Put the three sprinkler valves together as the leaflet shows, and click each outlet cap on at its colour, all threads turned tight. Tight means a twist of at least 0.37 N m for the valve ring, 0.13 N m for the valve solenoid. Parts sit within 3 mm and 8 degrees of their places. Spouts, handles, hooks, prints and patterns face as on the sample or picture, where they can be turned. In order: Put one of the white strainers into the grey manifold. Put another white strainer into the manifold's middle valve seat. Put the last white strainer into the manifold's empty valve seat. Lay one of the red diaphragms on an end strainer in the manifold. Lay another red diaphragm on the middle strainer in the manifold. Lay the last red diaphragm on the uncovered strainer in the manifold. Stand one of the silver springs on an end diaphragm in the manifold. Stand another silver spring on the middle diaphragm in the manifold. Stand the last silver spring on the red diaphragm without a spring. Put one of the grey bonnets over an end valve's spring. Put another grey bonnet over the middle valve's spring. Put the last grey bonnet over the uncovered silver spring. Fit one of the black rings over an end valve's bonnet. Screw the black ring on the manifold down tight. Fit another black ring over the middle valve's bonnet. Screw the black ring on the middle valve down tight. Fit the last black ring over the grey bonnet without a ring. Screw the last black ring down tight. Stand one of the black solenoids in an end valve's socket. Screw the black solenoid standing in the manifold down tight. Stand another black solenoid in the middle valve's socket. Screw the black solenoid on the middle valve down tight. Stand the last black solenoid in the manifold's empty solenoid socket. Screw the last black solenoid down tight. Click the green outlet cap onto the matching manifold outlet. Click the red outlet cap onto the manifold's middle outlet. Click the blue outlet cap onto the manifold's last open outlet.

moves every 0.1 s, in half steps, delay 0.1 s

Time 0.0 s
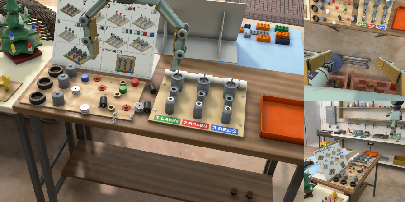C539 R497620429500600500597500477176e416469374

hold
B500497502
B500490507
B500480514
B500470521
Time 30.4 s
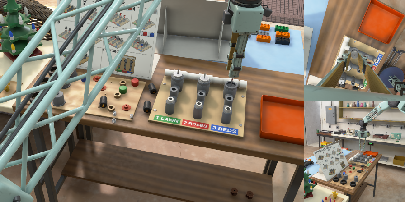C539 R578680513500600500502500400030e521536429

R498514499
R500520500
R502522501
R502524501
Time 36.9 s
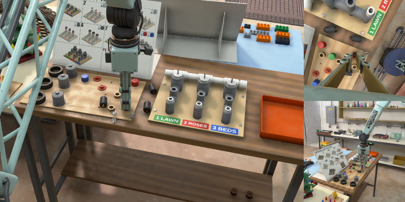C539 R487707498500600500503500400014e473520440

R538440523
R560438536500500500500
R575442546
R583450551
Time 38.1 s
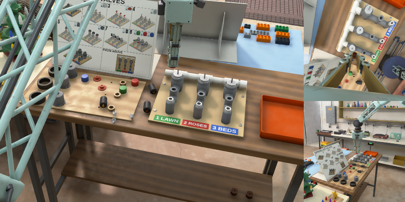C539 R529678522499600499503499400014e493523436

R513522509
hold
R500506500
hold
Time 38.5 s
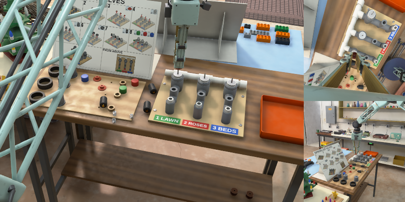C539 R533682525499600499503499400014e495528438

hold
R500508500
R500512500
R500518500
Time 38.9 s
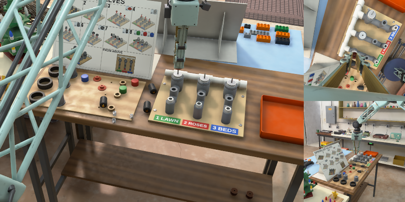C539 R533682525500600500503500400014e495527438

R500518500
R500520500
R500524500
R500520500
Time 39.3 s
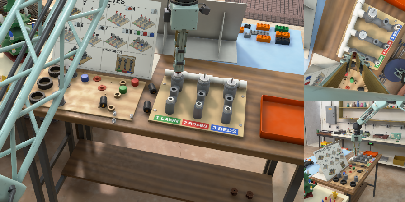C539 R533686525500600500503500400014e496529439

R500516500
hold
hold
hold
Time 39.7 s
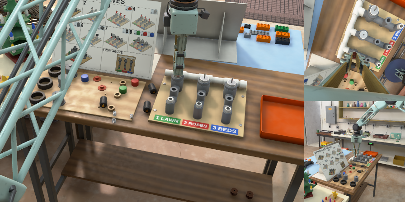C539 R533689525500600500503500400014e496531440

R500500500500500500515
hold
hold
hold
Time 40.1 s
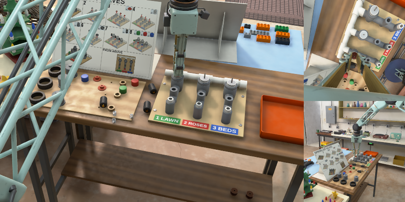C539 R533689525500600500503500400026e496531440

hold
R500492500
R500480500
R496464499
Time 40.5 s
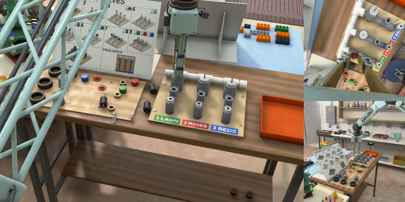C539 R533688525500600500503500400029e496531440

R486458500
R460468502
R433484503
R410506502
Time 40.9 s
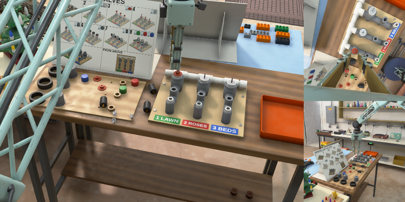C539 R527681525500600500503500400029e493526437

R401514501
R396520500
R396522500
R398524501
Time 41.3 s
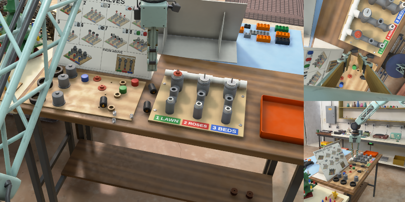C539 R507684525501600500502500400029e481522439

R398524501
R395524502
R395524502
R401526501
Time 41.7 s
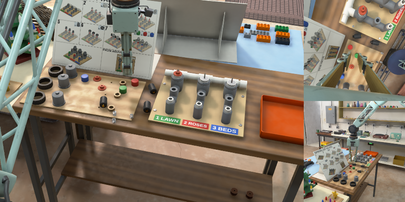C539 R485689525501600500502500400029e469522442

R408530501
R424532502
R441532501
R467526499
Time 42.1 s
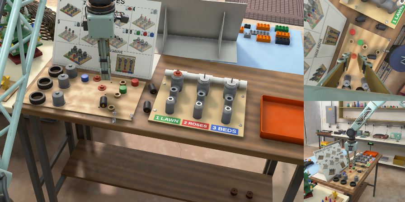C539 R467696526501600500503500400029e458524446

R486520500
R497510501
R500504500
hold
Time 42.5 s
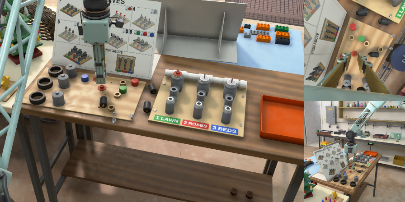C539 R464699526500600500503500400029e455527448

hold
R500512500
R500522500
R500532500
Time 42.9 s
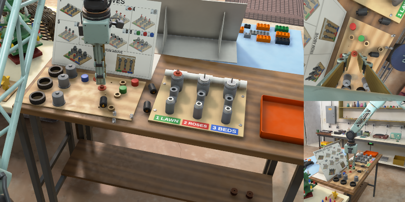C539 R464700526500600500503500400029e455527448

R500532500
R500526500
R500520500
hold
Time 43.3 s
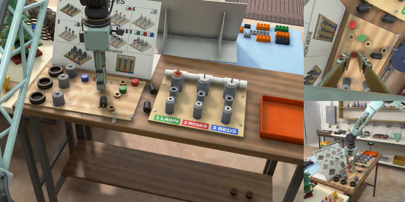C539 R464707526500600500503500400029e456531450

R500502500
hold
hold
R500500500500500500483
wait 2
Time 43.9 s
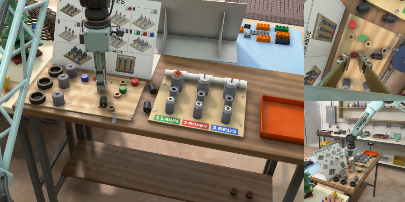C539 R464707526500600500503500400029e456532451

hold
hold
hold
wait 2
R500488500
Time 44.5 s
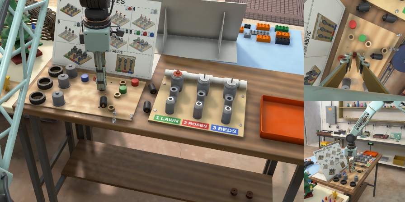C539 R464707526500600500503500400014e456532451

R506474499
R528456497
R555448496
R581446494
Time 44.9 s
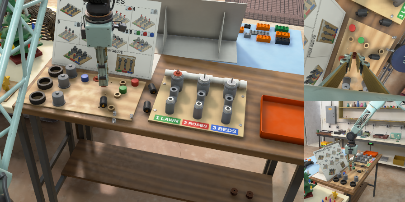C539 R467701525500600500503500400014e457528449

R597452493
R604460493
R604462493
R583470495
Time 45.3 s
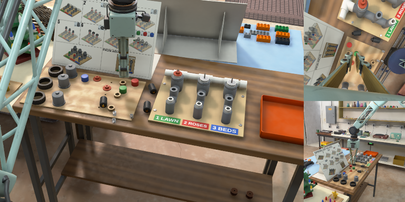C539 R487691524499600500503500400012e468523443

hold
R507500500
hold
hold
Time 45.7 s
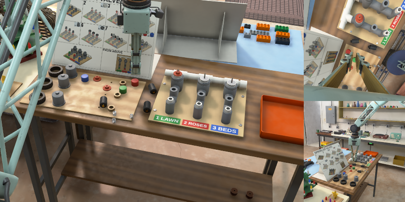C539 R495688524499600500503500400012e475522441

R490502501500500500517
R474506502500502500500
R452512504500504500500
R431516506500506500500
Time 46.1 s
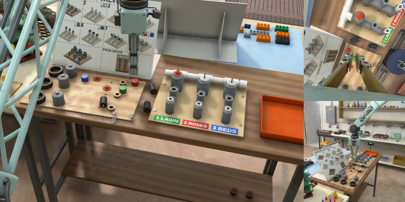C539 R492689524499600500502500400016e473522441

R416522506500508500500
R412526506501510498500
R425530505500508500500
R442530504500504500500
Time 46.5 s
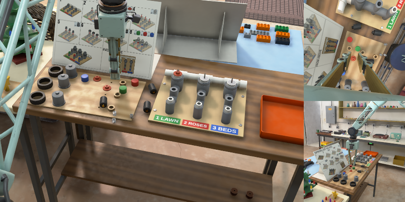C539 R475694525500600500495500400029e463523444

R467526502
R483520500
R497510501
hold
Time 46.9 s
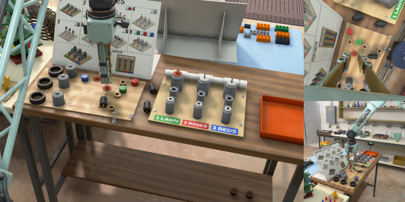C539 R469699525501600500495500400029e458526447

hold
R500512500502502501500
R500524500
R500532500
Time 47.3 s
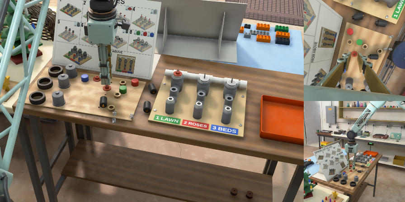C539 R469701525500600500494500400029e458527447

R500530500
R500526500
R500520500
hold
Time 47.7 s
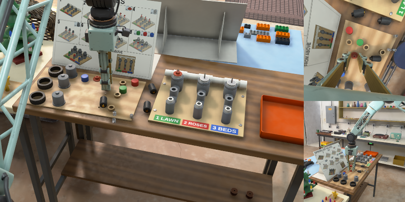C539 R469707525500600500494500400029e459531450

R500502500
hold
hold
R500500500499500502483
hold
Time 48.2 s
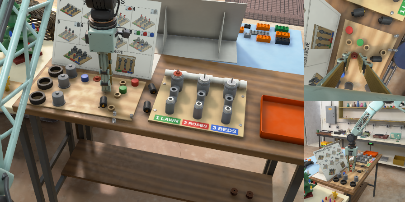C539 R469707525500600501494501400029e459532450

hold
hold
hold
hold
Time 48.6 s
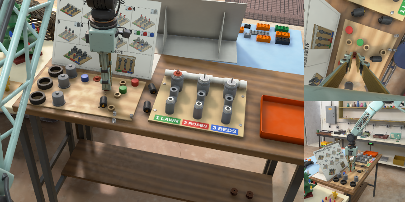C539 R469707525499600500494500400014e459532451

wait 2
R500488500
R506476499
R526458498
R548450496
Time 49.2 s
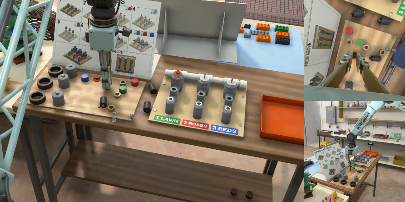C539 R469705525499600500494500400014e459530449

R574446494
R589450493
R598458494
R601460493
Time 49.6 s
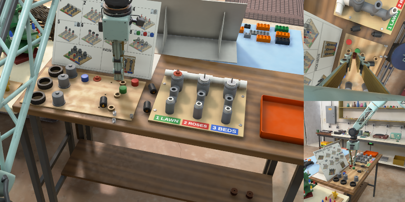C539 R483694524499600501494500400014e467524444

R601460493
R601462493
R599462492
R601464493
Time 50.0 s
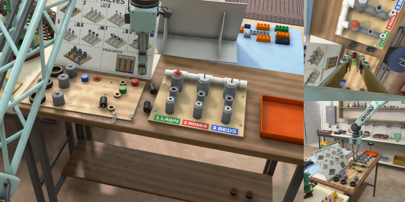C539 R504686523498600500494500400014e480522439

R604470493
R604476493
R607484492
R607488492
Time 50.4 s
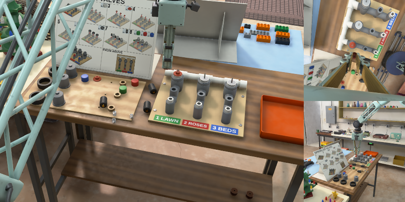C539 R525679521498600500494500400014e491522435

R604496493
R598502494
R584508494
R563516496
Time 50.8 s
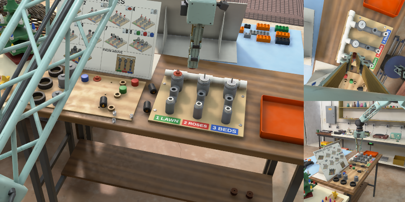C539 R547678520498600500494500400014e504527433

R536520497
R517518500
R506512499
R500504500
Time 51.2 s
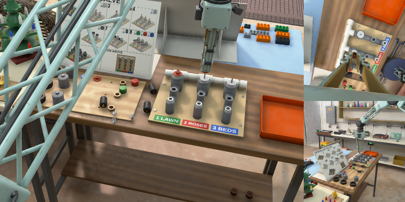C539 R556681519498600500494500400014e509531433

hold
hold
hold
hold
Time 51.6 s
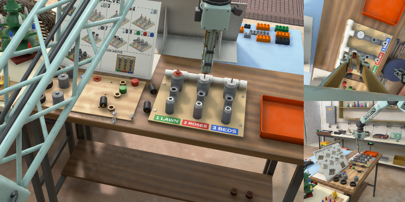C539 R556682519499600500494500400014e509531434

R500506500
R500512500499500497500
R500518500
R498518499
R500520500
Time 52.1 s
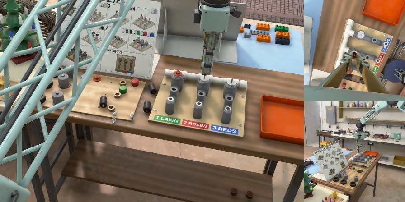C539 R556684519500600500494500400014e509532434

R500522500
R500520500
R500516500
hold
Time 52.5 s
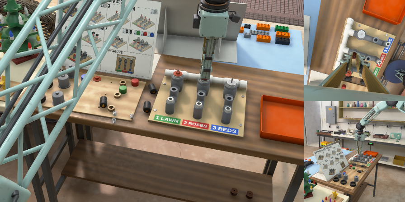C539 R556688519500600500494500400014e509534436

hold
hold
R500500500500500500515
hold
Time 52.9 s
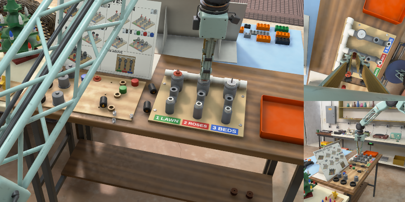C539 R556689519500600500494500400014e510535436

hold
hold
hold
hold
